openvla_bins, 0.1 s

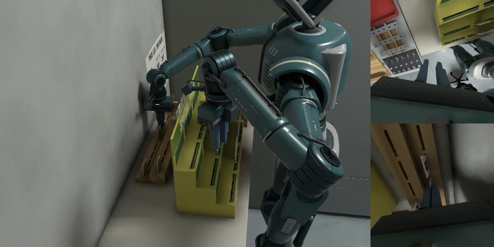R -99 -1 1550, 5 82 56, -98 -6 19, 2. L 87 43 953, 6 83 56, 66 -45 60, 20. Base. Camera 922, -6 -83 -56

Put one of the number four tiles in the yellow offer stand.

129 121 124 128 125 126 0 128 128 128 128 128 128 46 128 128 128
